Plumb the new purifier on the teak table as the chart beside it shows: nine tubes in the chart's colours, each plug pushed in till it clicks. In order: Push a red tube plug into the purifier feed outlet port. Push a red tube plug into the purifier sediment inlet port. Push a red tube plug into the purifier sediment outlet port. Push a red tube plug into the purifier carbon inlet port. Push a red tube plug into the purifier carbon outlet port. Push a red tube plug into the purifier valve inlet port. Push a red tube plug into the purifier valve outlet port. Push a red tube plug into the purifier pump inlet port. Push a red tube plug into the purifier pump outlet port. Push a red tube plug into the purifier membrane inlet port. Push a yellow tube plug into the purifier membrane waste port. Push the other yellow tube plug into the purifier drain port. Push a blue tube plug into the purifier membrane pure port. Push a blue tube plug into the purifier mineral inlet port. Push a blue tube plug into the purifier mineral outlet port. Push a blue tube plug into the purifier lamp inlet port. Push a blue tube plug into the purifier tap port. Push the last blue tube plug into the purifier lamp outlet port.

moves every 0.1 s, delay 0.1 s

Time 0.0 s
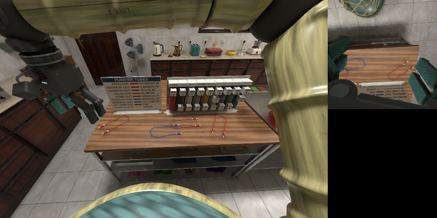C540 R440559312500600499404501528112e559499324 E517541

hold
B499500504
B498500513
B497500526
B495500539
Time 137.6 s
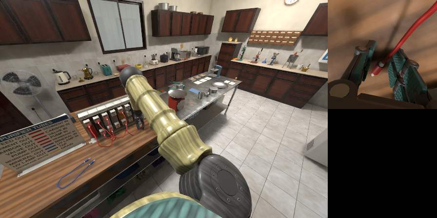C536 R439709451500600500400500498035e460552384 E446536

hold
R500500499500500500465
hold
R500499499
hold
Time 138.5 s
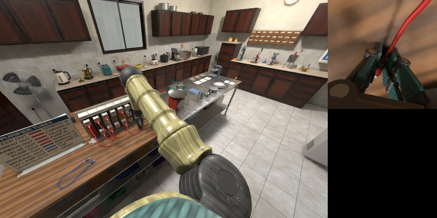C536 R440709451500600500400500498013e460552384 E446536

hold
R500487499501496500500
R501473499502491500500
R501458498502487500500
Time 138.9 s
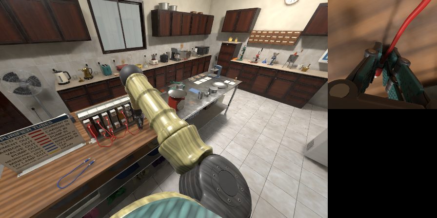C536 R440703451500600502400500492013e461546383 E446536

R502447497503483500500e511453489
R502438497504480501500e516446486
R501433497504478501500
R501432497503477501500
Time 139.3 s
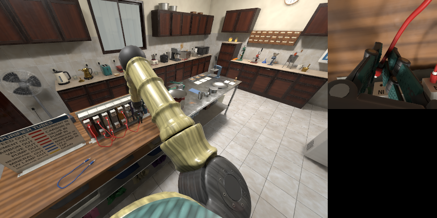C536 R440677450497600508407500463013e469523378 E446536

R498433495503478502500
R489436489504481503500
R477441482505485503500
R464452473505491503500
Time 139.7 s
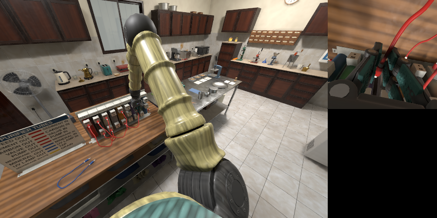C536 R435649445489599512422499438013e480501368 E446536

R454462466506495504500
R449473463506498505500
R449485463505500505500
R454508468505500505500
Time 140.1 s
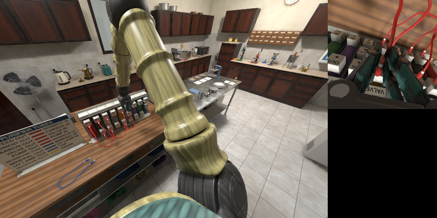C536 R414637430482596521425500434013e472491353 E446536

R462531473504500504500
R475547484502500503500
R488555494501500502500
R497556500
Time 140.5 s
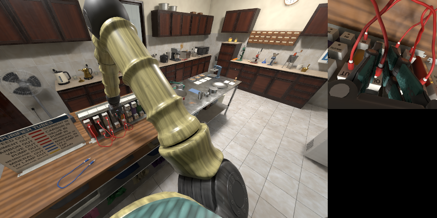C536 R403655422479595525425500434013e459501354 E446536

R500555501
R500554502
R499554502
R499551502
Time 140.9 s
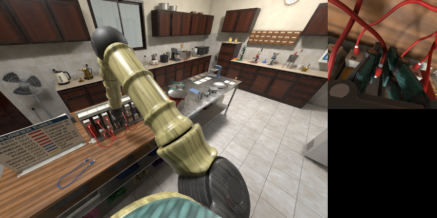C536 R402676422478594524425500434013e454514361 E446536

R500546503
R497533506
R495520508
R496508505
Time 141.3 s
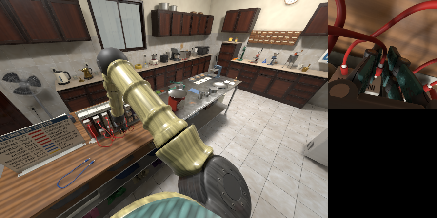C536 R400694424478594524425500434013e449532368 E446536

R499502501
R501499500
hold
hold
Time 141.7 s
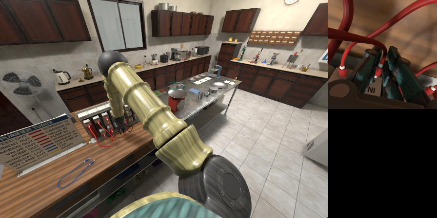C536 R400694425478594525425500434013e449533369 E446536

hold
R497500503
R495501506500499500500
R495501506
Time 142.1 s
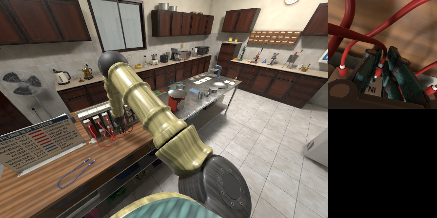C536 R399695426478594524425500434013e449534369 E446536

R495500506
R496500505
R496500504
R496499504
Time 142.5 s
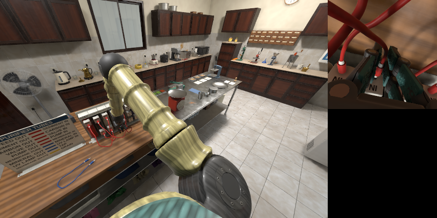C536 R397695429478594524425500434013e448535369 E446536

R495499506
R492500509
R488499512
R490499509
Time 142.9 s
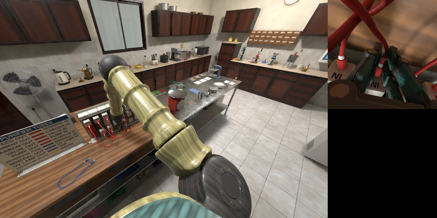C536 R394695432478595524425500434013e447537370 E446536

R494500506
R496500503
R498500502
hold
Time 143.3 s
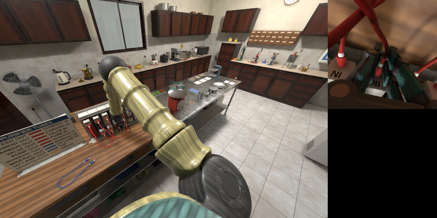C536 R394695432478595524425500434013e447537370 E446536

hold
R499500500500500500500
hold
hold
hold
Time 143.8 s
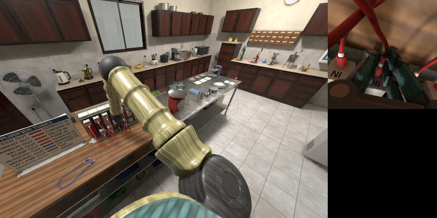C536 R394695432479595524425500434013e447537370 E446536

R500500500
hold
hold
hold
R500500499500500500517
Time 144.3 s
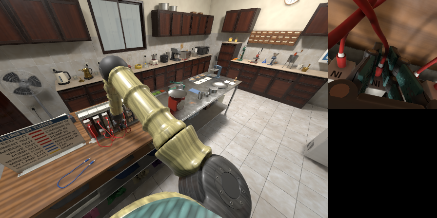C536 R394695432478595524425500434013e448537370 E446536

hold
hold
R500499500
R500496499
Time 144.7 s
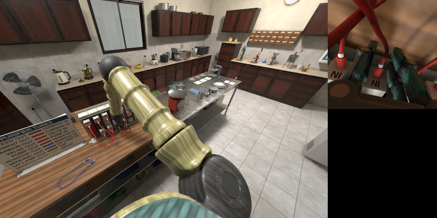C536 R394695432478595524425500434030e448537370 E446536

R502485497501500500500
R504471494500500499500
R505456492497500497500
R506446491495500496500
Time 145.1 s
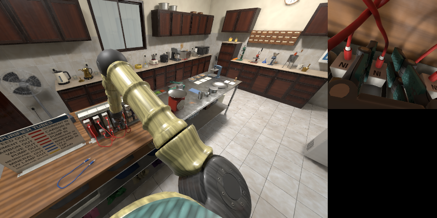C536 R396683430480595523425500434030e450527366 E446536

R507440492493500494500
R507436493492500492500
R506435494491500492500
R509436496491501492500
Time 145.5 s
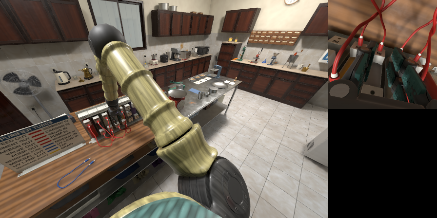C536 R399656427489599512425500434030e455509357 E446536

R519440505492503493500
R529446515494504495500
R539456525496506497500
R545465533497507498500
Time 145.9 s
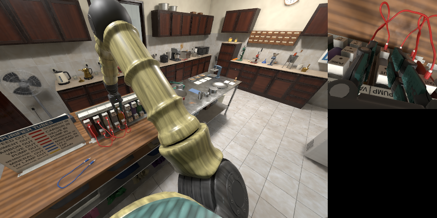C536 R410632433497600504421500439030e465497355 E446536

R547470535498507498500
R547471535499508499500
R547471535499508499500
R548471534499508499500
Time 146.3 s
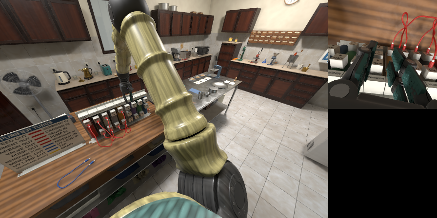C536 R431619449498600502415499448030e479493360 E446536

R547471534500508499500
R547471535500507499500
R546471534499507499500
R546471534499508499500
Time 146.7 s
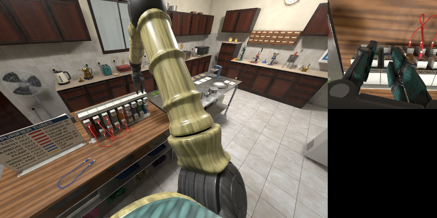C536 R451606465499600501409499458030e491491365 E446536

R545472533500508499500
R542474530500507499500
R535477525499505499500
R528482521499504499500
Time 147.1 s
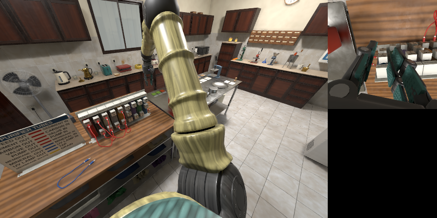C536 R469595479500600500405500468030e500493371 E446536

R520487515500504499500
R514492509
R506495503
R501497500
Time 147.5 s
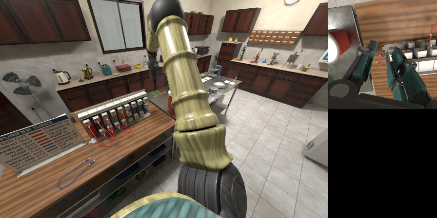C536 R476591484500600499404500471030e503495373 E446536

hold
hold
hold
B501500496
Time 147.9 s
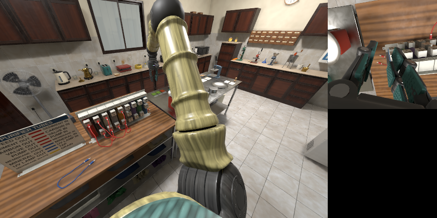C536 R476591484500600500404500471030e503495373 E446536

B502500490
B502500482
B503500475
R503499499 B505500469
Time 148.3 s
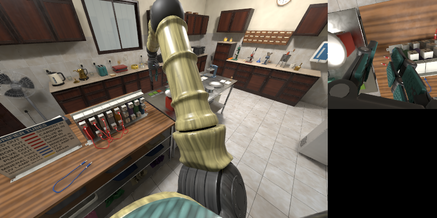C536 R476591484501600500404501471030e503495373 E446536

B505500463
R500500499500501500500 B506500456
R501499499 B507500450
B508500444
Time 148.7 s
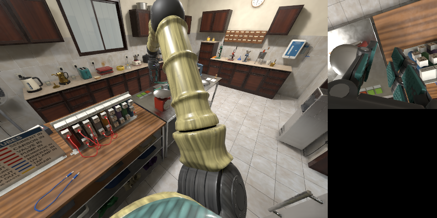C536 R477591484501600500404501472030e503495373 E446536

B508500439
R501500499 B509499435
B510499430
R501499499 B510499427
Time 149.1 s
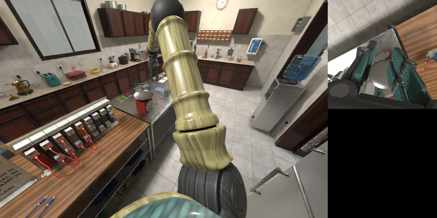C536 R477591484501600500404500472030e503495373 E446536

B511499425
B511499422
B511499419
B511499418
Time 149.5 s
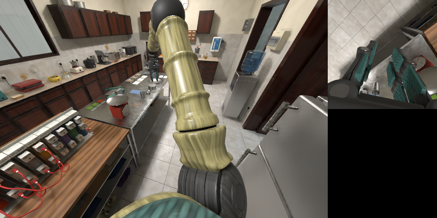C536 R477591484501600500404500472030e503495373 E446536

B511499417
B512499418
B512499418
B511499419
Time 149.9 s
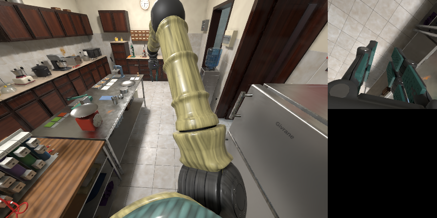C536 R477591484500600500404500472030e503495373 E446536

B511499421
B511499423
B510499426
B509499429
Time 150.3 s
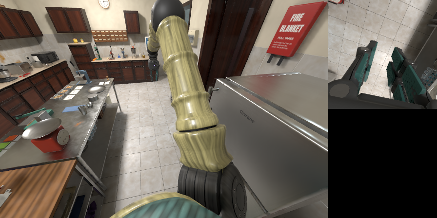C536 R477591484500600499404500472030e503495373 E446536

B509499433
B509499438
B508499443
R498499499 B507499448
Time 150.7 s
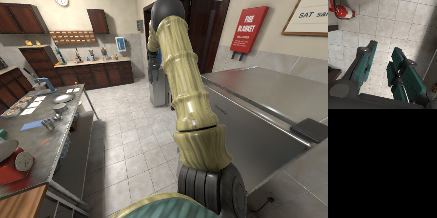C536 R477591484500600500404500472030e503495373 E446536

B506499454
R499498498 B505499460
R498499498 B505499466
R498499498 B504499472
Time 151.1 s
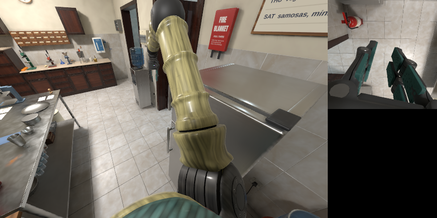C536 R476591484500600500404500472030e503495373 E446536

B503499479
R498499499 B502499487
R497499498 B500499494
R498499498 B502499498
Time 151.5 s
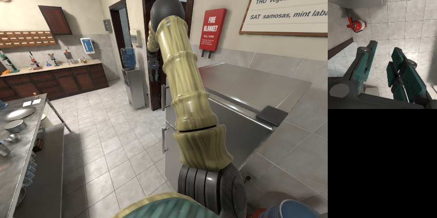C536 R476591484500600500404500472030e502495373 E446536

R499498498 B507499499
B514499501
B520500503
B526500506
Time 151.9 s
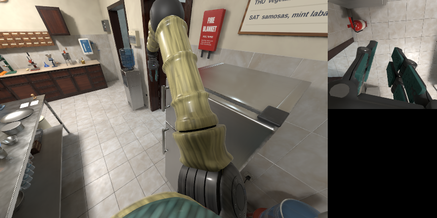C536 R476591484500600500404500472030e502495373 E446536

B533500506
B539500505
B544500505
B548500506
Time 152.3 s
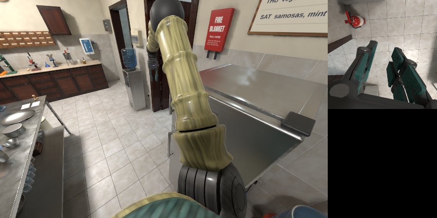C536 R476591484500600500404500472030e502495373 E446536

B553501506
B557501506
B559501504
B561501503
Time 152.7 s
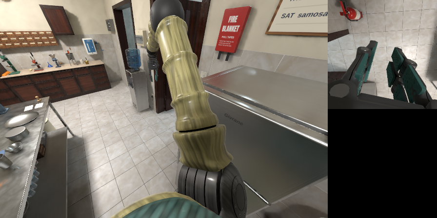C536 R476591484501600500404500472030e503495373 E446536

B563501502
B564501502
B564501501
B564501500
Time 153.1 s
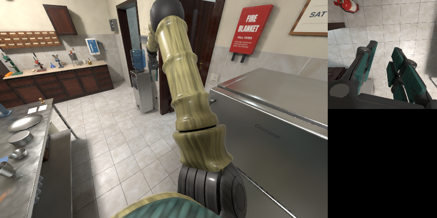C536 R476591484501600500404500472030e503495373 E446536

B562501500
B560501500
B558501499
B554500499
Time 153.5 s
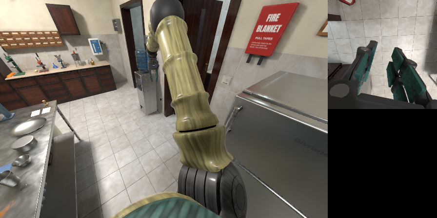C536 R476591484501600500404500472030e503495373 E446536

B550500499
B546500501
B541500501
B535500500
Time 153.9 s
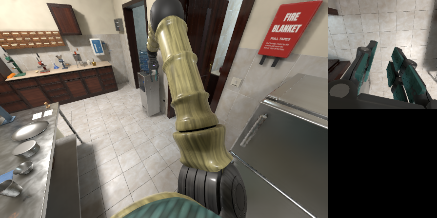C536 R476591484501600500404500472030e503495373 E446536

B529500500
B523500500
B517500500
B511500500
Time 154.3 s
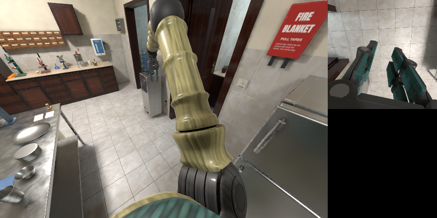C536 R476591484501600500404501472030e503495373 E446536

hold
B500500503
B499500508
B499500514
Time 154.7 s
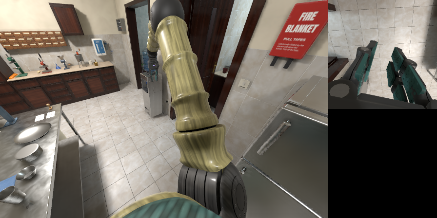C536 R476591484500600500404500472030e502495373 E446536

B500500519
B500500524
R498500499500499500500 B500500530
B500500535
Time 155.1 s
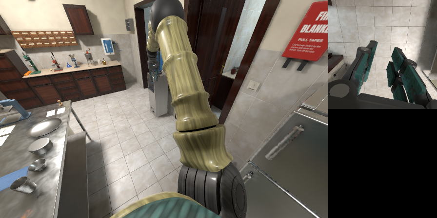C536 R476591484500600500404500472030e503495373 E446536

R498498498 B499500540
B499500545
B500500549
R499499499 B501500553
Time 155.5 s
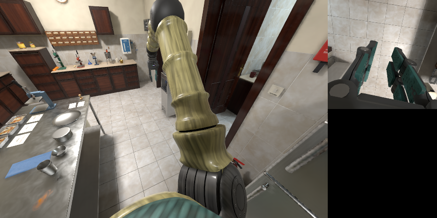C536 R475591484500600500404500471030e502495373 E446536

B500500558
B500500562
R499499498 B500500565
R498498498 B500500568
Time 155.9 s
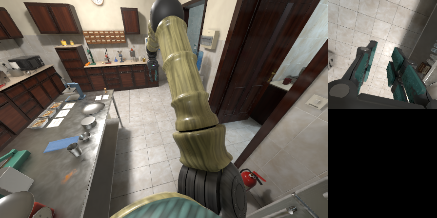C536 R475591484500600499404500471030e502495373 E446536

B500500572
B500500575
B500500577
R499499498 B500500579
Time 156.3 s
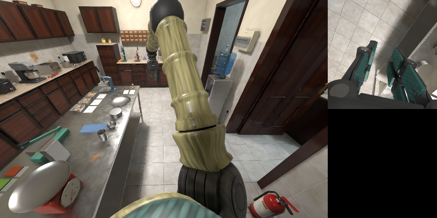C536 R475591484500600499404500471030e502495373 E446536

B500500581
B500500582
B500500583
B500500584
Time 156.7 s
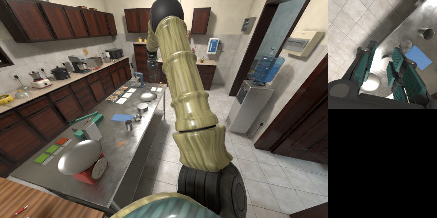C536 R475591484500600499404500471030e502495373 E446536

B500500585
B500500585
B500500584
B500500584
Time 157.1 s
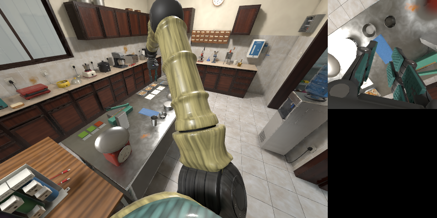C536 R475591484500600499404500471030e502495373 E446536

B500500582
B500500581
B501500579
B501500578
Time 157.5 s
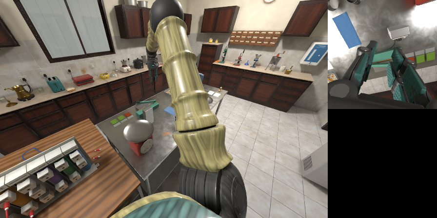C536 R475591484500600499404500471030e502495373 E446536

B500500575
B500500572
B500500569
B500500566
